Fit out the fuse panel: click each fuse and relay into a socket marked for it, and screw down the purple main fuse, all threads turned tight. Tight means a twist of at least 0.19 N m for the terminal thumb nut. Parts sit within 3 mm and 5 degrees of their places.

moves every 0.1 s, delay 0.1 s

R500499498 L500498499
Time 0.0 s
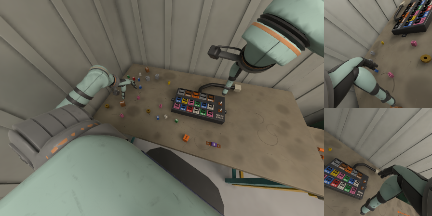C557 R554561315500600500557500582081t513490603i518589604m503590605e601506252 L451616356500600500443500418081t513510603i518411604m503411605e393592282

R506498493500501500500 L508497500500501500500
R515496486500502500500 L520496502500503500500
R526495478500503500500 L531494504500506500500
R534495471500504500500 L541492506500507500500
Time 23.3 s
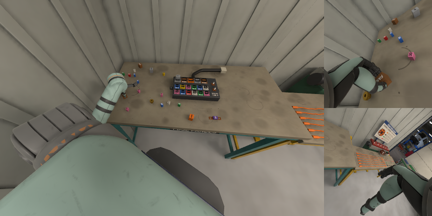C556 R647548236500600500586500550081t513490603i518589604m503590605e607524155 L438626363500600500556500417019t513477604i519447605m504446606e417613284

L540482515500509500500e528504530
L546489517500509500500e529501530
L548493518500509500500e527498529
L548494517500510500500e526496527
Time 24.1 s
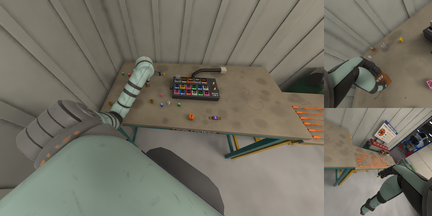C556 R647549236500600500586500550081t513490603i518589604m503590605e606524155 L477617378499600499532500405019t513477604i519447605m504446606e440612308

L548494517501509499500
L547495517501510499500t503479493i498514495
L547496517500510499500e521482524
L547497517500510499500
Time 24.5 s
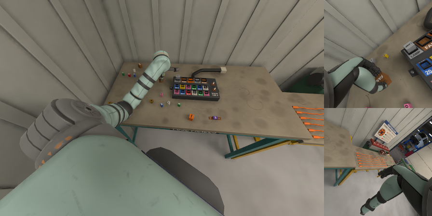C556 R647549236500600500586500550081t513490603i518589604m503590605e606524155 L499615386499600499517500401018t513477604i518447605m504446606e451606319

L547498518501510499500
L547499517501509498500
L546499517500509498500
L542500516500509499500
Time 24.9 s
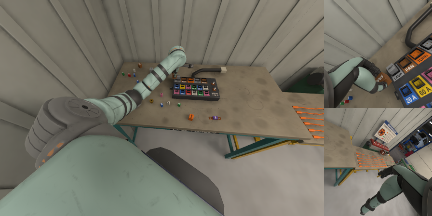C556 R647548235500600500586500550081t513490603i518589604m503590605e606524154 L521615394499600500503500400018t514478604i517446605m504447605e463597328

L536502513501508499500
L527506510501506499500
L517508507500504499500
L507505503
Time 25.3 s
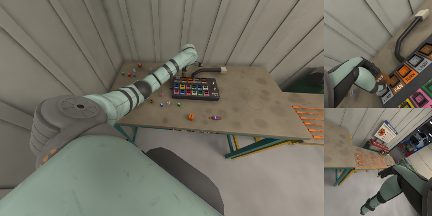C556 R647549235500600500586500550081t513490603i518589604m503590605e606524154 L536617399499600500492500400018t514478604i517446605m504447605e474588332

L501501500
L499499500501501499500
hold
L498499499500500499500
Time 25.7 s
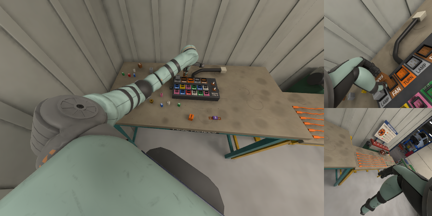C556 R647548235500600500586500550081t513490603i518589604m503590605e606524154 L537618400499600500490500400018t514478604i517446605m504447605e476587332

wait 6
L498498499
hold
hold
L498505501500503501500t501479493
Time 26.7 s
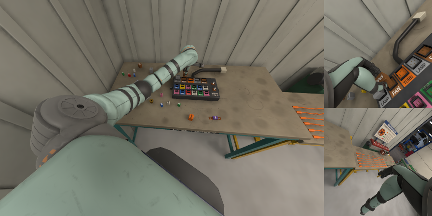C556 R647548235500600500586500550081t513490603i518589604m503590605e606524154 L537618400500600500491500400018t514478604i517446605m504447605e475588332

L498510501501505501500
L498509501501504501500
L498507500
L499506500
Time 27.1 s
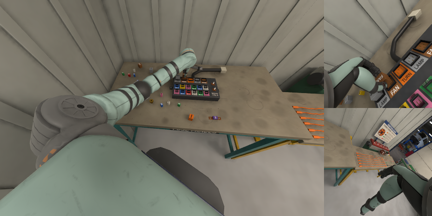C556 R647548235500600500586500550081t513490603i518589604m503590605e606524154 L537622400498600501485501401018t514478604i517447605m504447605e474588332

L499505500
L499504499
L498505499
hold
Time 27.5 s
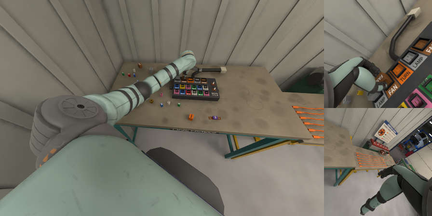C556 R647549235500600500586500550081t513490603i518589604m503590605e606524155 L537624401498600501485501401018t514478604i517447605m504447605e475589332

hold
Lt501474490i500517494m500510495
L499504500t503461480i499526488m500515493
L499507500t505456474i498529485m500517491
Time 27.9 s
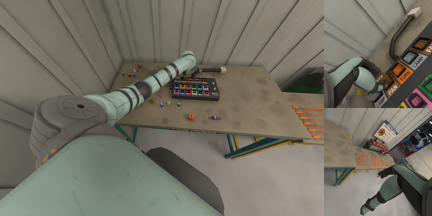C556 R647549236500600500586500550081t513490603i518589604m503590605e606524155 L537624401498600501485501401018t514477604i518447605m504447605e475589332

L498511500t505455473i498530484m500517491
L498514500
L498516500t506456472m502517492
hold
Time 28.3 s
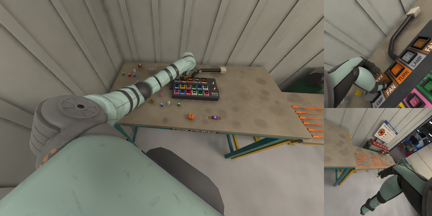C556 R647549236500600500586500550081t513490603i518589604m503590605e606524156 L537626402499600502485502401017t513477604i517447605m501447604e475589333

hold
L499506500
L499500500e497499502
L500499500
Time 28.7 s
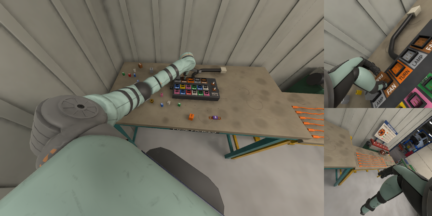C556 R647548236500600500586500550081t513490603i518589604m503590605e606524155 L537626401499600501485501401017t515477604i518447605m508447605e475589332

hold
hold
L499500499t503464482i498523489m496513494
Lt501487496i499509497m498504498
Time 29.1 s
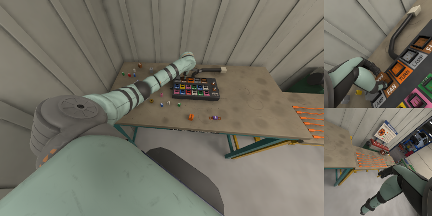C556 R647548235500600500586500550081t513490603i518589604m503590605e606524155 L537626401498600501486501401017t514477604i518447605m508447605e475588332

L499499499t500501500i499500500m501500500
Lt500501500i500499500m502499500
Lt500502500i500499500m502499500
Lt500502500i500498500m501498500
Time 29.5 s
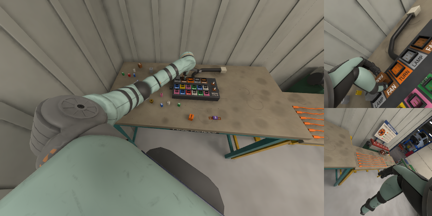C556 R647548235500600500586500550081t513490603i518589604m503590605e606524154 L537626400498600501485501401022t514480604i518445605m508445605e474588332

Lt500505500i500495500m501495500
Lt499509500i499488500m499490500
Lt499509500i499488500m497489500
Lt499506500i499492500
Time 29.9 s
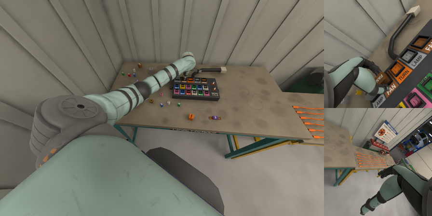C556 R647548235500600500586500550081t513490603i518589604m503590605e606524154 L537626400498600501485501401036t514486604i518437606m508438605e474589332

Lt499502500
Lm498499500
L499497500
L499487499
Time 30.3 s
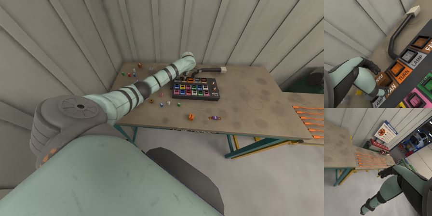C556 R647548235500600500586500550081t513490603i518589604m503590605e606524154 L537626400498600501485501401045t513490604i518432605m505432605e474589332

L499478494m499500500
L499477481
L500481467500499499500
L500489457
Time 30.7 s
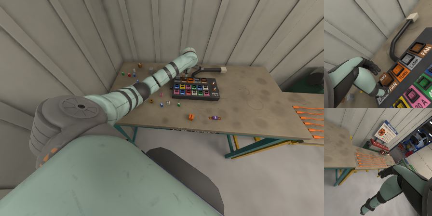C556 R647548235500600500586500550081t513490603i518589604m503590605e606524154 L537618394499600501485501401045t513489604i518432605m504432605e473590331

L501496452499499500500
L501499450
L501499450499499500500e504522475
L501500450e506521472
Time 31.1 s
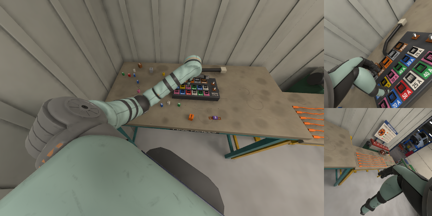C556 R647548235500600500586500550081t513490603i518589604m503590605e606524154 L538616374500600501487501401045t513489604i518432605m503432605e472601322

L501500450499498500500e506519473
L501502450e504516475
L501506450e505517471
L500513452499499501500e503517468
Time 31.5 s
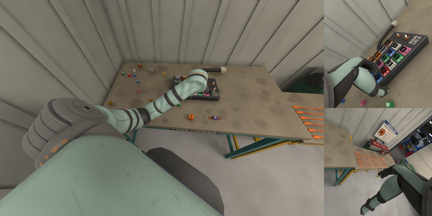C556 R647549235500600500586500550081t513490603i518589604m503590605e606524155 L539617352500600501489501401045t513489604i518432605m503432605e474609311

L500519455
L501520461499499500500
L500519467
L500515475
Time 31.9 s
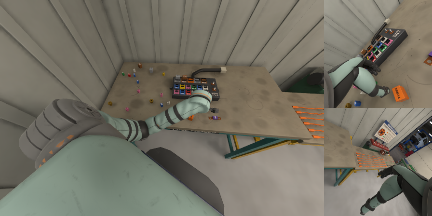C556 R647549236500600500586500550081t513490603i518589604m503590605e606524155 L540625333500600501490501400045t513489604i518432605m503432605e473616298

L500510482
L499505490
hold
hold
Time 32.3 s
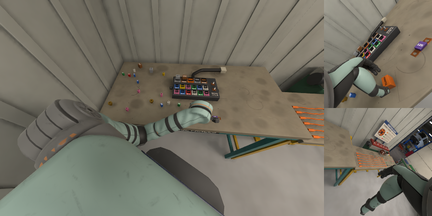C556 R647549236500600500586500550081t513490603i518589604m503590605e606524155 L540629327500600500490500400045t513489604i518432605m503432605e471618293

hold
L499499499500507500500e492498511
L499498499500515500500
L498498501499518500500
L498499500499518499500
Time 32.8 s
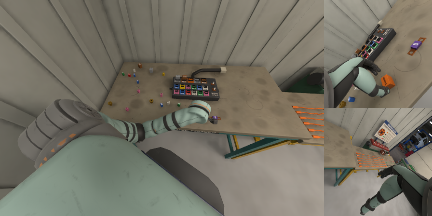C556 R647549236500600500586500550081t513490603i518589604m503590605e606524155 L540630327499600500479500402045t513489604i518432605m503432605e468618297

L498499500500517499500e481491525
L498498500500517500500
L499498500500518500500
L499499500499518500500
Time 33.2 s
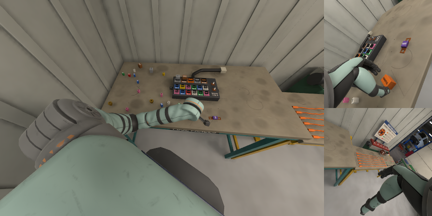C556 R647549236500600500586500550081t513490603i518589604m503590605e606524155 L540629327500600500453500412045t513489604i518432605m503432605e460614307

L498499500499517499500
L498498500500518499500
L498498500500518500500
L499499500499517500500e488486517
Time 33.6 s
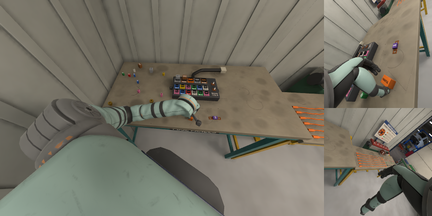C556 R647549236500600500586500550081t513490603i518589604m503590605e606524155 L540629327500600500431500428045t513489604i518432605m503432605e453609315

L499499500499517500500
L498498500500518499500
L499498500500518499500
L499499500499517500500
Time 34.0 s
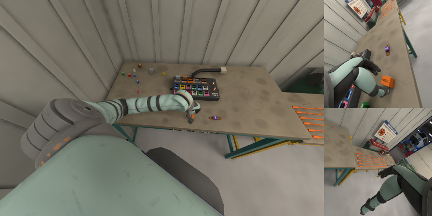C556 R647549236500600500586500550081t513490603i518589604m503590605e606524155 L540630327500600500414500450045t513489604i518432605m503432605e448603322

L498499499499517500500
L498498499500518500500
L499499500500518500500
L499499500500517499500
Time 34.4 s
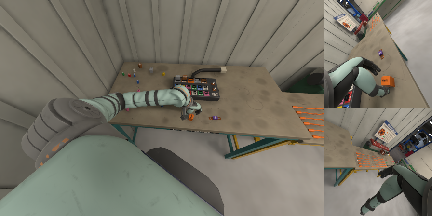C556 R647549236500600500586500550081t513490603i518589604m503590605e606524155 L540629326499600500403499475045t513489604i518432605m503432605e445598327

L499498500500517499500
L498498500500518500500
L498499500499518500500
L498499500499518500500
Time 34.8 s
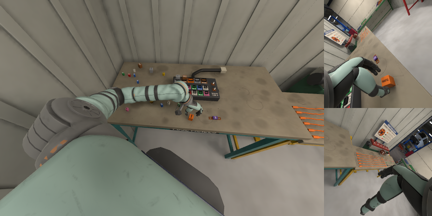C556 R647549236500600500586500550081t513490603i518589604m503590605e606524155 L540629327500600500400500502045t513489604i518432605m503432605e444594330

L499499500500518500500
L499499499500516500500
L499498499500510500500
hold
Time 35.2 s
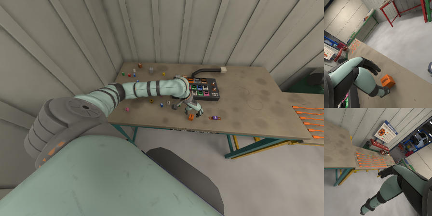C556 R647549236500600500586500550081t513490603i518589604m503590605e606524155 L540630326500600500404500529045t513489604i518432605m503432605e446590333

hold
L499507500500499500500t500497500i500503500m500503500
L499514500t500495500i500505500m500505500
L499513500500499500500t500495500i500505500m500505500
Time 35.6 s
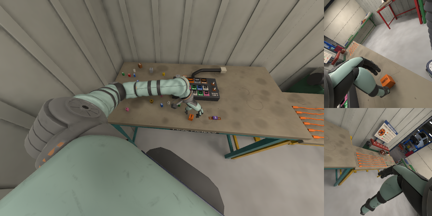C556 R647549235500600500586500550081t513490603i518589604m503590605e606524155 L540631327500600500405500531044t513489604i518433605m503433605e446590333

L499509499t500495500i500505500m500505500
L499505499t500496500i500506500m500505500
Lt500496500i500506500m500505500
Lt500496500i500506500m500505500
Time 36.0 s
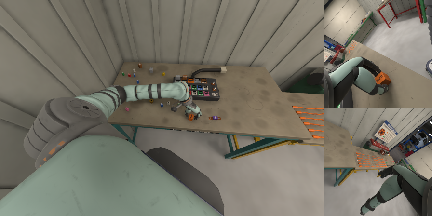C556 R647549235500600500586500550081t513490603i518589604m503590605e606524155 L540636326499600500405500530031t513483604i518439606m504439605e446593331

Lt500496500i500506500m500505500
Lt500496500i500506500m500506500
Lt500496500i500506500m500506500
Li500503499m500501499
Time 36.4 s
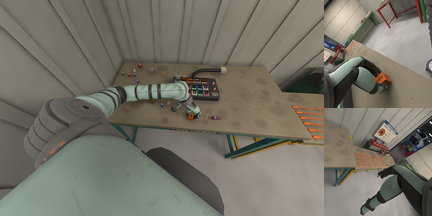C556 R647549236500600500586500550081t513490603i518589604m503590605e606524155 L540636326499600500405500530022t513480605i518446606m504445606e446593331

Lt501488497i500507497m500503498
L498499500t502479493i499512495m500505497
L498497500t502477492i499514495m500507497
L499489500i499515495m500508497
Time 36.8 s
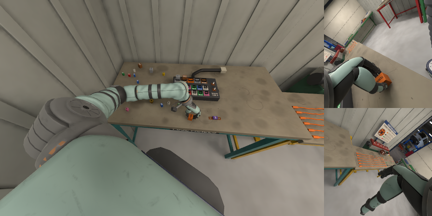C556 R647549236500600500586500550081t513490603i518589604m503590605e606524155 L540636326499600500405499530019t513479604i518447605m503446605e446593331

L499481500500499499500
L499473502500495499500
L500469505500491500500
L500472511500487500500e500490507
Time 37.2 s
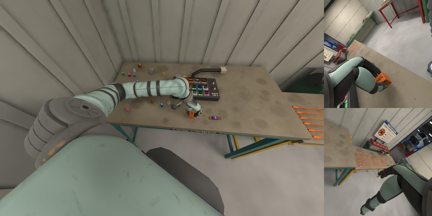C556 R647549235500600500586500550081t513490603i518589604m503590605e606524155 L540628327500600500404500527018t513478604i517447606m503446605e445589333

L501476516500483500500e501493505
L502483521500481500500
L502487525500481500500
L502490527500482500500
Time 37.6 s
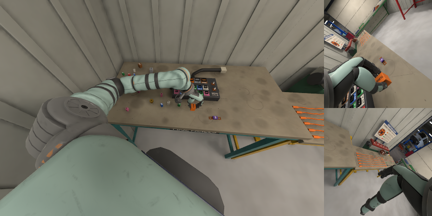C556 R647548235500600500586500550081t513490603i518589604m503590605e606524155 L541618334500600500400500503018t513478604i517447606m503446605e445585336

L502492527501482500500
L502494527501482500500
L503495527500482500500
L503497527500481500500
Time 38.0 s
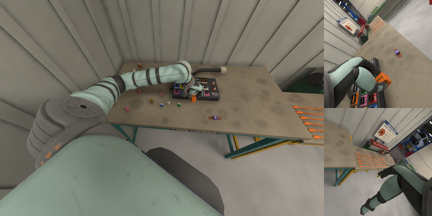C556 R647548235500600500586500550081t513490603i518589604m503590605e606524154 L542615346500600500403500474018t513478604i517447606m503446605e447583338

L502498528501481500500
L502498528501482500500
L502499527501482500500
L502499527501481500500
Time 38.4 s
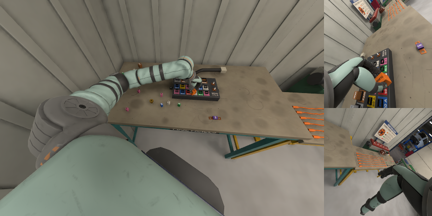C556 R647548235500600500586500550081t513490603i518589604m503590605e606524154 L544615359500600499415499448018t513478604i517447606m503446605e451582339

L502499528501481500500
L502498528501482500500
L502498527500482500500
L502499527500481499500t500479493
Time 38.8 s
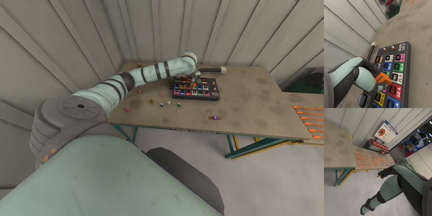C556 R647548235500600500586500550081t513490603i518589604m503590605e606524154 L545615372499600500433499426018t513478604i517447606m503446605e457581339

L502499528501481500500
L503498528501482500500
L502499527501482500500
L502500527501482500500
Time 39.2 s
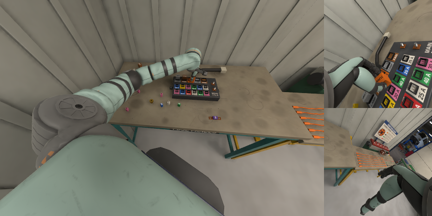C556 R647548235500600500586500550081t513490603i518589604m503590605e606524154 L547615384500600499457499410018t512478604i517447606m503446605e466579339

L502501527501482500500
L502505523501483500500
L501507518501486500500
L500504510501492500500
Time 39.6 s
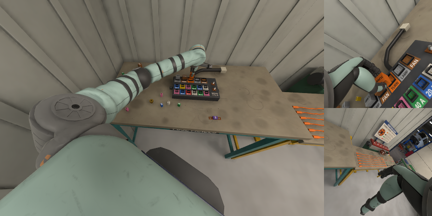C556 R647548235500600500586500550081t513490603i518589604m503590605e606524154 L548616396500600499484499401018t512478604i517447606m503446605e477576338

hold
hold
L498499499
L498500500
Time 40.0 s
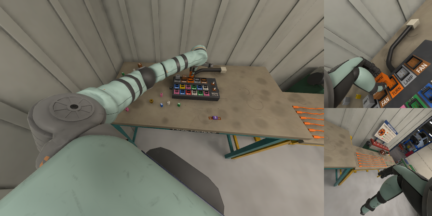C556 R647548235500600500586500550081t513490603i518589604m503590605e606524154 L548618399500600500491500400018t512478604i517447606m503446605e481575338

L499505500500498499500
L500509501501496499500
L500509500501497499500
L499507499t503479493i499516494m501508497
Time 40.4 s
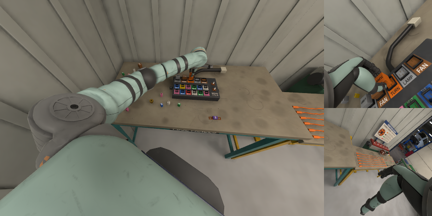C556 R647548235500600500586500550081t513490603i518589604m503590605e606524154 L548620399501600501494501400018t512478604i517447606m503446605e482575337

L498506500
L498505500
L498504499
L498505499
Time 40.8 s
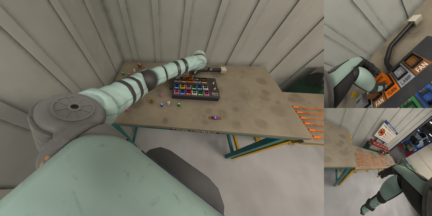C556 R647548235500600500586500550081t513490603i518589604m503590605e606524154 L549624399501600501495501400018t513478604i516447606m504447605e482576336

hold
L498504500
hold
hold
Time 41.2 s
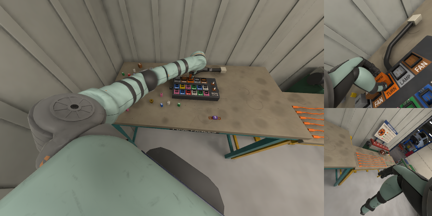C556 R647549235500600500586500550081t513490603i518589604m503590605e606524155 L549624400501600501495501400018t513478604i516447605m504447605e483576336

L497503499t502474490i500519492m500509496
L497504499t504461480i500528486m500514494
L497507499t506456474i501532482m501516492
L496511499t506456473m501517492
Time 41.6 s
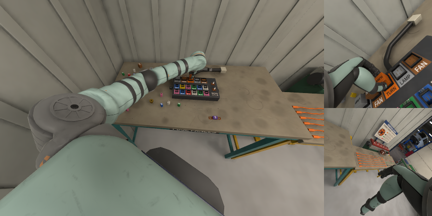C556 R647549236500600500586500550081t513490603i518589604m503590605e606524155 L549624400502600501495501400018t512478604i515448605m503447605e483577336

L497514499
L497516500t507456473i499532482
L498515500
L497511500
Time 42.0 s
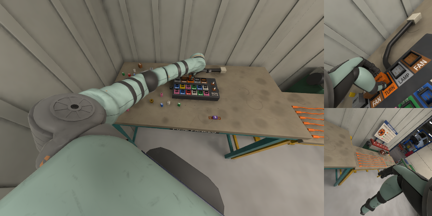C556 R647548236500600500586500550081t513490603i518589604m503590605e606524156 L549626400502600502495502400017t512477604i517448605m502447605e484577337

L497506500
L497500500
L497500500
hold
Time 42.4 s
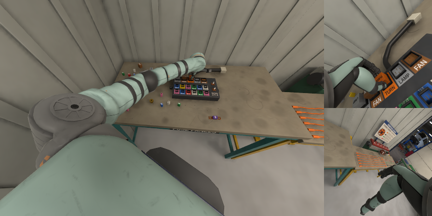C556 R647549236500600500586500550081t513490603i518589604m503590605e606524155 L549626400501600501495501400017t513477604i517448605m501447605e483577336

L497500499
hold
Lt505464482i499525488m502513494
Lt501487496i500509497m501505498
Lt500501500i500499500m500499500
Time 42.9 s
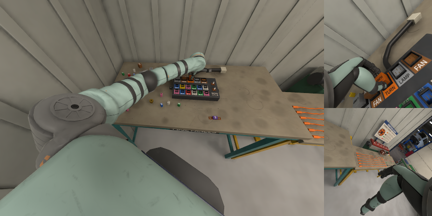C556 R647548235500600500586500550081t513490603i518589604m503590605e606524154 L548626400501600501495501400017t513477604i517448605m502447605e482577336

L498500499t500501500i500499500
Lt500501500i500498500m499498500
L498499499t500501500i500498500m499498500
Lt500504500i500495500m500495500
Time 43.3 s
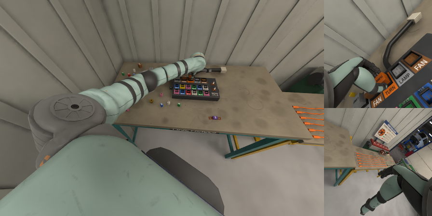C556 R647548235500600500586500550081t513490603i518589604m503590605e606524154 L548626399501600501495501400023t513480604i518445606m501445605e483577336

Lt500509500i500489500m501489500
Lt500510500i500488500m502489500
Lt500506500i500492499
hold
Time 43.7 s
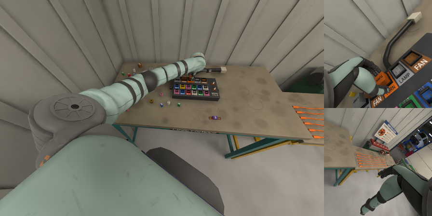C556 R647548235500600500586500550081t513490603i518589604m503590605e606524154 L548626399501600501495501400042t513488604i518434606m502434605e483577336

Li500499500
L499497500
L499488500
L498478499
